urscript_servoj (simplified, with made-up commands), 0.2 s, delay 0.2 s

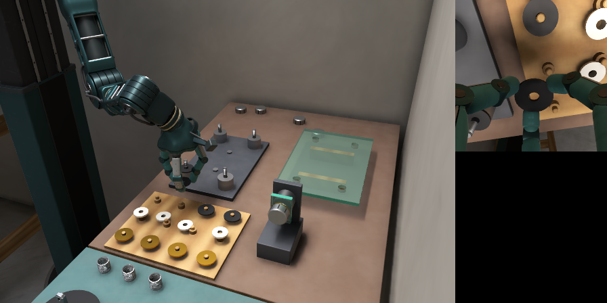R joints 37 25 88 41 -103 109, 472 -210 71, 1 0 -100, -69 -73 0, 32, tips 0 -22 152, 23 13 152, -21 12 152. Torso joints 744. Base. Camera 872 -921 619, -32 80 -51, 93 35 -3
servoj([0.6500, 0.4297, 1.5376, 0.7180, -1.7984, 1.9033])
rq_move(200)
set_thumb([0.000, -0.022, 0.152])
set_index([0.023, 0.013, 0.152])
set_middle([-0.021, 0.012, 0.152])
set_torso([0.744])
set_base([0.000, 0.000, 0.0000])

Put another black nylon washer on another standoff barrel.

servoj([0.4692, 0.3328, 1.8308, 0.7336, -1.9147, 2.0863])
rq_move(226)
set_thumb([0.000, -0.005, 0.144])
set_index([0.001, 0.000, 0.140])
set_middle([0.000, 0.000, 0.141])
set_base([0.000, 0.000, 0.0002])
